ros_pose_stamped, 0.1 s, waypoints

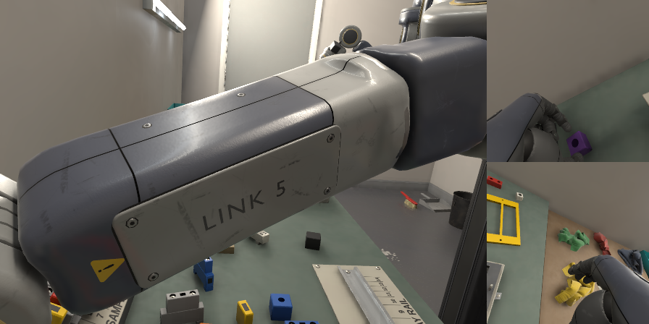R 381 -369 1075, 0 0 -100, 100 0 0, 96, tips 15 -12 123, 21 106 124, 4 106 125, -13 107 122, -28 104 102. L 415 753 889, 0 0 -100, -81 -59 0, 19, tips 16 -23 124, 16 -71 125, 6 -43 74, -10 -40 65, -22 -39 59. Base. Camera 183 762 1179, 31 -91 -28, -94 -34 8
right_pose: {position: {x: 0.3815, y: -0.3692, z: 1.0750}, orientation: {x: -0.707, y: -0.707, z: 0.001, w: 0.001}}
right_gripper: {position: 0.0960}
right_thumb: {thumb_x: 0.0150, thumb_y: -0.0120, thumb_z: 0.1231}
right_index: {index_x: 0.0211, index_y: 0.1056, index_z: 0.1242}
right_middle: {middle_x: 0.0040, middle_y: 0.1063, middle_z: 0.1253}
right_ring: {ring_x: -0.0125, ring_y: 0.1067, ring_z: 0.1216}
right_little: {little_x: -0.0281, little_y: 0.1043, little_z: 0.1022}
left_pose: {position: {x: 0.4149, y: 0.7529, z: 0.8890}, orientation: {x: 0.892, y: -0.452, z: 0.002, w: 0.001}}
left_gripper: {position: 0.0191}
left_thumb: {thumb_x: 0.0155, thumb_y: -0.0231, thumb_z: 0.1238}
left_index: {index_x: 0.0155, index_y: -0.0709, index_z: 0.1250}
left_middle: {middle_x: 0.0061, middle_y: -0.0435, middle_z: 0.0740}
left_ring: {ring_x: -0.0097, ring_y: -0.0403, ring_z: 0.0655}
left_little: {little_x: -0.0216, little_y: -0.0394, little_z: 0.0592}
base: {forward: 0.0000, left: 0.0000, turn_left: 0.000}

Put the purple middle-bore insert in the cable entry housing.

right_pose: {position: {x: 0.3817, y: -0.3689, z: 1.0749}, orientation: {x: -0.707, y: -0.707, z: 0.000, w: 0.001}}
left_pose: {position: {x: 0.4157, y: 0.7525, z: 0.8722}, orientation: {x: 0.891, y: -0.453, z: 0.003, w: 0.001}}
left_gripper: {position: 0.0151}
left_thumb: {thumb_x: 0.0147, thumb_y: -0.0263, thumb_z: 0.1243}
left_index: {index_x: 0.0146, index_y: -0.0665, index_z: 0.1255}
left_middle: {middle_x: 0.0058, middle_y: -0.0435, middle_z: 0.0741}
left_ring: {ring_x: -0.0097, ring_y: -0.0401, ring_z: 0.0664}
left_little: {little_x: -0.0217, little_y: -0.0397, little_z: 0.0584}
base: {forward: 0.0006, left: 0.0005, turn_left: -0.001}
